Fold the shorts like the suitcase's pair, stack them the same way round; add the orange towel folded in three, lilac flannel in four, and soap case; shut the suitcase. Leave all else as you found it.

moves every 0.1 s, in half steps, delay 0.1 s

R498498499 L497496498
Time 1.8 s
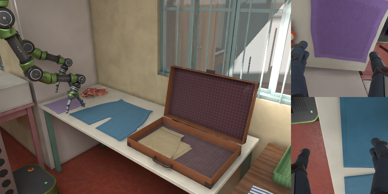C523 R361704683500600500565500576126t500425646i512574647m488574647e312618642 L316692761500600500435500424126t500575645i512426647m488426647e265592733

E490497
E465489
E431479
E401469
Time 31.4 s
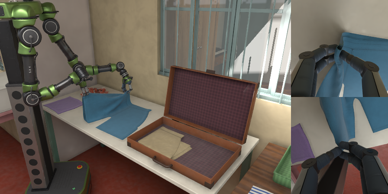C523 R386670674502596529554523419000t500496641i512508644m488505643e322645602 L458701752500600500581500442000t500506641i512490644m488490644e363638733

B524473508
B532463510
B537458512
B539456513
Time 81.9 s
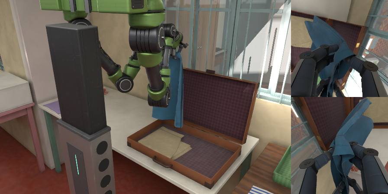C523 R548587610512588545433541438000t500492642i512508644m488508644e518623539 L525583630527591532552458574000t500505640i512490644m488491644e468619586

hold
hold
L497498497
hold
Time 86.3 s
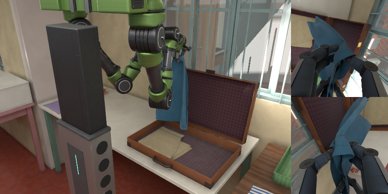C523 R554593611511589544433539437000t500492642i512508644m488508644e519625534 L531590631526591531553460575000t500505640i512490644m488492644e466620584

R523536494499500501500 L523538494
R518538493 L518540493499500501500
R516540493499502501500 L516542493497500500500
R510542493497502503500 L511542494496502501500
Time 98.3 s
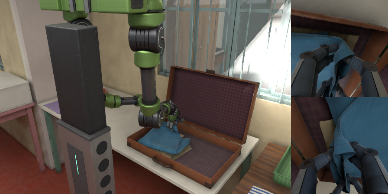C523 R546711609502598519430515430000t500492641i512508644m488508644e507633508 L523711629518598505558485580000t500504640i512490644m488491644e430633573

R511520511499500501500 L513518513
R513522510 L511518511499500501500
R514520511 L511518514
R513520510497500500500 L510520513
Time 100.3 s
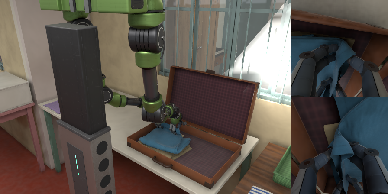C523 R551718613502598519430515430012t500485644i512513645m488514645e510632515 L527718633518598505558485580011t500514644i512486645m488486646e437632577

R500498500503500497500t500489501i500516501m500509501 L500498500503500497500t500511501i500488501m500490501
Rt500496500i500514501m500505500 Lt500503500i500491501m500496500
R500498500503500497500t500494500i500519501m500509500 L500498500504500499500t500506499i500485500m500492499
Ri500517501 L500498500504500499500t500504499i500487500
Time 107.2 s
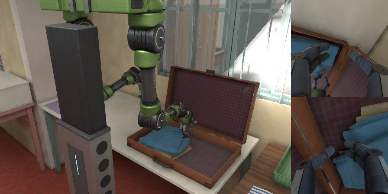C523 R568705596516597519424524439020t500481645i512518647m488518646e505634499 L500665643516597519541476588042t500530645i512471647m488471646e417634566

R493416453501504501500 L492480500
R494440466500504500500 L494486500
R496470482
hold
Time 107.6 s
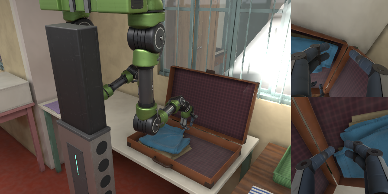C523 R567692588516597519423524441020t500481645i512518647m488518646e502634493 L499662643516597519539476589042t500530645i512471647m488471646e417634566

R500498500
hold
hold
hold
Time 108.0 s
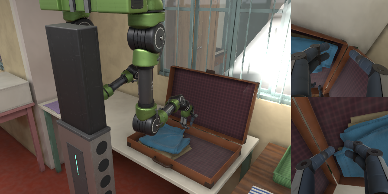C523 R567692588516597519423524441020t500481645i512518647m488518646e502634493 L499662643516597519539477589042t500530645i512471647m488471646e417634566

hold
R500500500
hold
hold
R499498499
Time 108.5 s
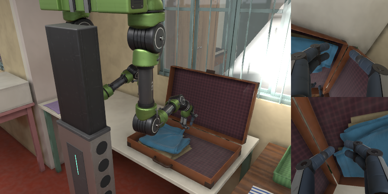C523 R567692588516597519423524441020t500481645i512518647m488518646e502634493 L499662643516597519539477589042t500530645i512471647m488471646e417634566

hold
hold
R496486501500502500500t500499500i500501500m500501500 L504496496501502501500
R492472506t500496500i500504500m500504500 L511496491500502503500t500501500
R487452513499504501500 L520496486500504503500
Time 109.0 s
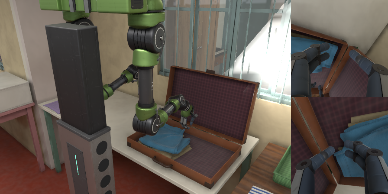C523 R567691588516597518422524442021t500480645i512518647m488518646e502634493 L500662643516597519540476589042t500530645i512471647m488471646e418634566

R483438514497506500500t500496500i500504500m500504500 L525496483500506506500i500499500m500499500
R482428516497506500500t500497500i500504500m500503500 L528494483500508506500
R482428516497506500500t500496500i500504500m500504500 L530492481500508506500
R482428516496508501500t500496500i500504500m500504500 L530492481500506506500
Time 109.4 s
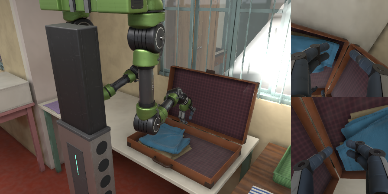C523 R564678592517597516420523444032t500475645i512524647m488524646e503634495 L505661640513598518545478587043t500530645i512470647m488470646e421634568

R480428517496508501500t500496500i500504500m500504500 L530494481500506506500t500501500m500499500
R480426517496508501500t500496500i500504500m500504500 L530494481500506506500
R482430516497506500500t500496500i500504500m500504500 L530494481499508504500
R485438513497504500500 L525494483499506504500
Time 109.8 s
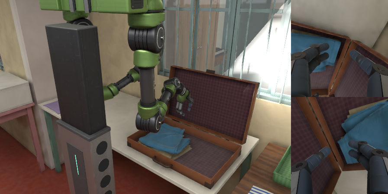C523 R561667594517598513418521447040t500471645i512528647m488528647e505634500 L510660637510598518548480585044t500531645i512470647m488470646e425634570

R487454510497504500500m500502500 L518494487500504503500
R493472504
L503498494500502500500
L500498497
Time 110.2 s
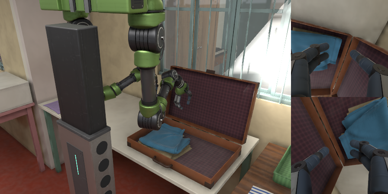C523 R559660596517598512417521449045t500469645i512530647m488530647e506634503 L513659635509598517551481584044t500531645i512470647m488470646e426634571

hold
hold
hold
B500504500
B501512500
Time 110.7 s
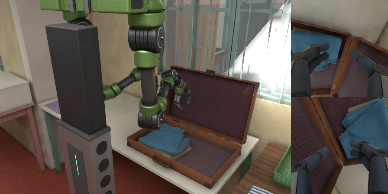C523 R559660596517598512417520449045t500469645i512530647m488530647e506634503 L513659635509598517551481584044t500531645i512470647m488470646e426634572

B501521500
B501529500
B501537500
B502544500
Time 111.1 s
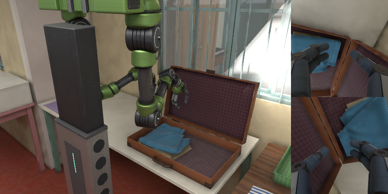C523 R551660604517598512417520449045t500469645i512530647m488530647e497634511 L504659643509598517551481584044t500531645i512470647m488470646e417634580

L496500501500500500500 B503550500
B503555500
B502560501
R497498500 B502563501
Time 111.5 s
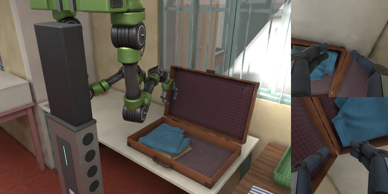C523 R536660618517598512417520449045t500469645i512530647m488530647e480634527 L489660657509598517551481584044t500531645i512470647m488470646e400634596

B503566500
B504567500
B503567500
B503565500
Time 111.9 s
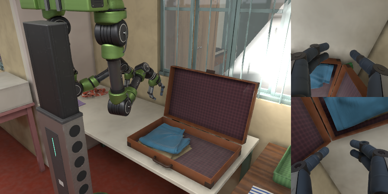C523 R511659641517598512417521448045t500469645i512530647m488530647e459634547 L465660679509598517551481584044t500531645i512470647m488470646e379634615

L500498497 B503563500
B503560501
B502556501
B502551500
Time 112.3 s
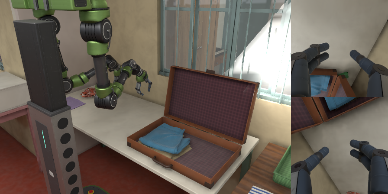C523 R494659657517598512417521448045t500469645i512530647m488530647e439634565 L448660696509598517551481584044t500531645i512470647m488470646e359634633

B502545500
B502538500
B501530500
B501522500
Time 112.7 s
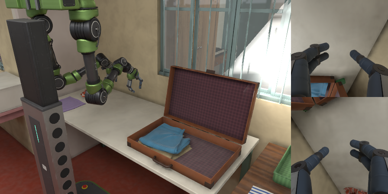C523 R480659670517598512417521448045t500469645i512530647m488530647e427634577 L434660708509598517551481584044t500531645i512470647m488470646e347634645

B501514500
B500506500
B502505502
B505512504
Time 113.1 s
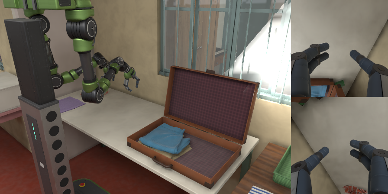C523 R476659673517598512417520448045t500469645i512530647m488530647e424634580 L430660712509598517551481584044t500531645i512470647m488470646e344634648

B509521507
B512530510
B516538514
B519546516
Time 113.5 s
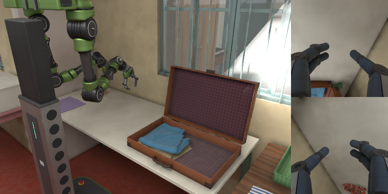C523 R470660684516598513418520446045t500469645i512530647m488530647e418634593 L423659722508598518549481585044t500531645i512470647m488470646e336634659

B521551518
B522556519
B524560520
B525562521
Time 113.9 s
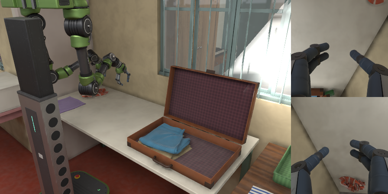C523 R450660716515598513422520441045t500469645i512530647m488530647e405634619 L401659751507598518543481588044t500531645i512470647m488470646e320634680

B525563523
B525564523
B526564522
B525561521
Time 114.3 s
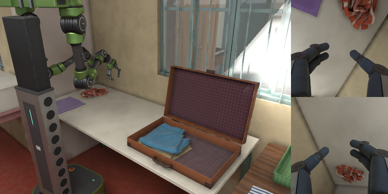C523 R430660744515598514425520437045t500469645i512530647m488530647e389634648 L378660776506598518538481591044t500531645i512470647m488470646e300634702

B523557520
B521553519
B519547517
B516540514
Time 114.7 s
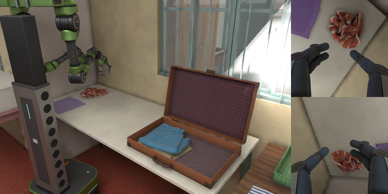C523 R408660771514598515429520432045t500469645i512530647m488530647e374634671 L354660800505598518532481593044t500531645i512470647m488470646e281634720

B513532511
B510525509
B507516506
B504507502
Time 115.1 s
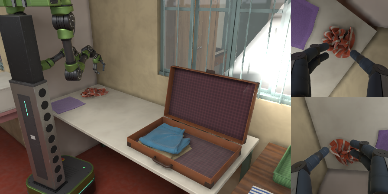C523 R395659785514598515432520430045t500469645i512530647m488530647e366634682 L341660811505598519529481594044t500531645i512470647m488470646e272634729

hold
hold
hold
hold
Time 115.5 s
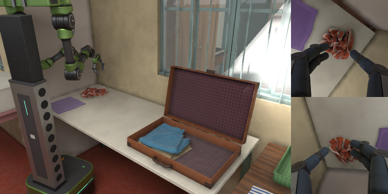C523 R395660785513598516432520430045t500469645i512530647m488530647e366634682 L341659812504598519529481594044t500531645i512470647m488470646e272634729

hold
hold
hold
hold
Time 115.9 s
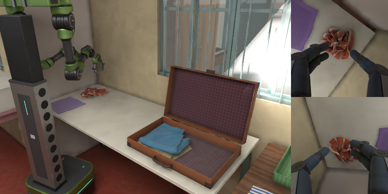C523 R395660786514598515432520430045t500469645i512530647m488530647e366634682 L340660812504598519529481594044t500531645i512470647m488470646e272634729

hold
R501500497 L501500497
R499510498e501512502 L499510498e501512502
R499526498e501526502 L497526499e501526502
